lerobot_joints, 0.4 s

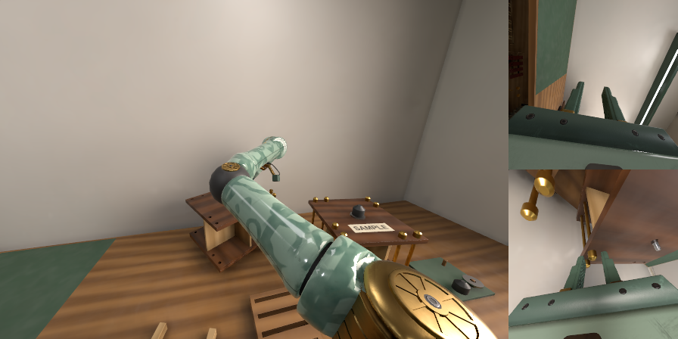R joints 117 16 84 74 74 130 36, 563 -614 971, 61 13 -78, -22 98 0, 30. L joints 120 103 -107 97 -13 52 -19, 531 475 1007, 77 -63 0, 0 1 100, 34. Torso joints 169. Base. Head -60 18. Camera 194 -81 1244, 48 -83 -30, -87 -50 0
{"right_j1.pos": 117.3, "right_j2.pos": 16.0, "right_j3.pos": 83.6, "right_j4.pos": 74.2, "right_j5.pos": 73.6, "right_j6.pos": 129.5, "right_j7.pos": 36.1, "right_grip.pos": 27, "left_j1.pos": 120.2, "left_j2.pos": 102.8, "left_j3.pos": -106.8, "left_j4.pos": 97.0, "left_j5.pos": -13.2, "left_j6.pos": 52.2, "left_j7.pos": -18.8, "left_grip.pos": 31, "t1.pos": 168.7, "forward.pos": 0.0, "left.pos": 0.0, "turn_left.pos": 0.0, "pan.pos": -60.0, "tilt.pos": 17.7}

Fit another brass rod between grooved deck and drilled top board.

{"right_j1.pos": 120.6, "right_j2.pos": 16.3, "right_j3.pos": 82.2, "right_j4.pos": 73.8, "right_j5.pos": 69.6, "right_j6.pos": 131.6, "right_j7.pos": 35.4, "right_grip.pos": 27, "left_j1.pos": 120.2, "left_j2.pos": 102.8, "left_j3.pos": -106.8, "left_j4.pos": 97.0, "left_j5.pos": -13.2, "left_j6.pos": 52.2, "left_j7.pos": -18.8, "left_grip.pos": 31, "t1.pos": 168.7, "forward.pos": 0.0, "left.pos": 0.1, "turn_left.pos": 0.0, "pan.pos": -59.9, "tilt.pos": 17.7}
